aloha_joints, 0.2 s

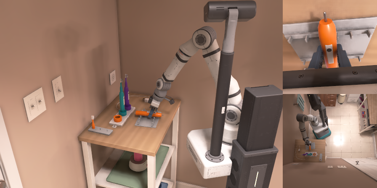R joints -47 23 127 29 13 133, 373 368 34, 15 31 -94, -92 40 -1, 28. Torso joints 479. Base. Camera -1044 670 884, 89 -15 -44, -18 -98 -2
[-0.817, 0.395, 2.214, 0.513, 0.222, 2.317, 0.25, 0.479, 0.000, 0.000, 0.000]

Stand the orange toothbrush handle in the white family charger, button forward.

[-0.832, 0.348, 2.220, 0.422, 0.216, 2.313, 0.00, 0.479, 0.000, 0.000, 0.000]
